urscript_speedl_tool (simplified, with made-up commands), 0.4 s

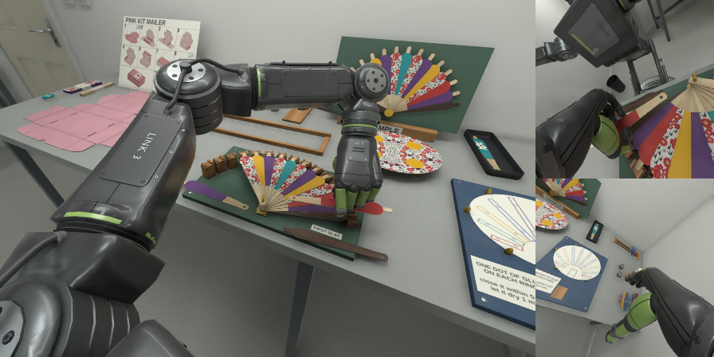R 556 91 34, 0 100 0, 58 0 82, 96, tips 15 -12 123, 21 106 124, 4 106 125, -13 107 122, -28 104 102. L 135 340 323, 0 100 -3, 19 3 98, 10, tips 17 -28 106, 18 -63 107, 6 -43 69, -10 -41 62, -21 -40 56. Base. Head 35 40. Camera 1253, 0 64 77, 100 0 0

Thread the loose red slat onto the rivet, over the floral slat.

right: speedl(in_tool([0.000, 0.000, 0.000, 0.00, 0.00, 0.00]), a=5)
right: rq_move(0)
right: set_thumb([0.000, 0.000, 0.000])
right: set_index([0.000, 0.000, 0.000])
right: set_middle([0.000, 0.000, 0.000])
right: set_ring([0.000, 0.000, 0.000])
right: set_little([0.000, 0.000, 0.000])
left: speedl(in_tool([0.024, 0.008, -0.023, -0.03, 0.01, -0.28]), a=5)
left: rq_move(231)
left: set_thumb([0.000, 0.000, 0.000])
left: set_index([0.000, 0.000, 0.000])
left: set_middle([0.000, 0.000, 0.000])
left: set_ring([0.000, 0.000, 0.000])
left: set_little([0.000, 0.000, 0.000])
set_base([0.000, 0.000, 0.000])
set_head([0.00, 0.00])
